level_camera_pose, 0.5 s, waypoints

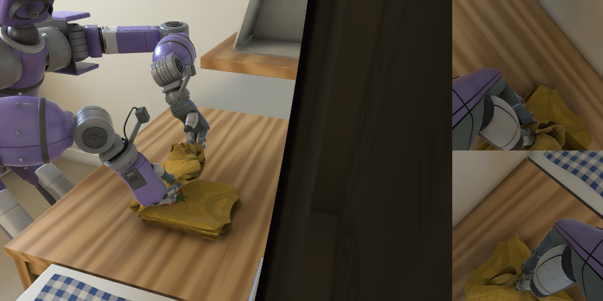R -98 461 663, 39 55 74, 36 65 -67, 0, tips 17 40 125, 22 51 126, 8 50 126, -13 48 122. L -63 462 820, 2 55 -83, -62 -65 -44, 0, tips 10 -37 123, 21 -49 125, 5 -54 127, -12 -48 122. Base. Camera 592, 2 49 87, 100 -3 0
R476615416539555574536565433000t500500500i500500500m500500500r500500500 L484615455502555417438435456000t500500500i500500500m500500500r500500500 B500500500

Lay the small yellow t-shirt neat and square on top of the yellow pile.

R477617415539556573532567433001t503539478i497476488m497489493 L486617455502556417441434454000t510464482i496523488m500514492
